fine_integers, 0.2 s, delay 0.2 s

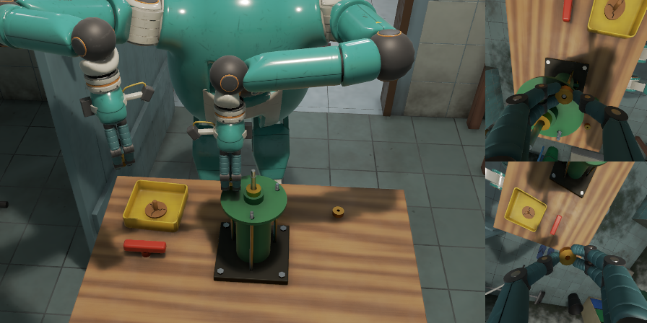R 504 -239 301, 14 6 -99, 91 38 15, 15, tips 0 -17 144, 12 15 146, -12 16 146. L 468 -32 199, 15 -1 -99, -99 2 -15, 16, tips 0 17 145, 12 -16 146, -12 -17 146. Base. Camera 1347 -26 1049, -74 1 -67, 3 100 -1
50383,-23911,30122,16991,25360,1998,1526,0,-1654,14417,1151,1519,14558,-1151,1646,14598,46764,-3239,19853,-21240,21651,-1680,1592,0,1655,14456,1152,-1580,14569,-1151,-1714,14602,0,0,0

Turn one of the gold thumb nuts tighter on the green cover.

50394,-23884,30135,16990,25358,1990,0,0,157,13610,1151,25,13960,-1151,-49,13900,46854,-2936,19768,-12696,27949,-2108,0,0,-341,13555,1152,-285,14051,-1151,-220,13995,6,-14,-1
